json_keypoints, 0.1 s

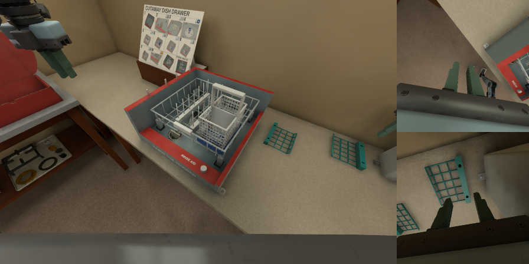R 491 -681 135, 1 0 -100, -59 -81 -1, 42. L 597 404 310, -1 0 -100, 3 -100 0, 16. Base. Camera 200 0 502, 65 0 -76, 0 -100 0
{"right": {"points": [489.8, -681.6, 255.4, 509.0, -656.1, 135.6, 472.5, -706.6, 135.2]}, "left": {"points": [597.9, 404.1, 429.5, 597.6, 386.1, 309.5, 596.6, 422.1, 309.5]}, "base": [0.0, 0.0, 0.000]}

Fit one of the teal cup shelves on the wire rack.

{"right": {"points": [490.4, -680.3, 223.4, 510.1, -654.9, 103.7, 473.6, -705.4, 103.2]}, "left": {"points": [598.1, 404.1, 430.0, 597.6, 386.2, 310.0, 596.6, 422.3, 310.0]}, "base": [0.0, -0.1, 0.000]}
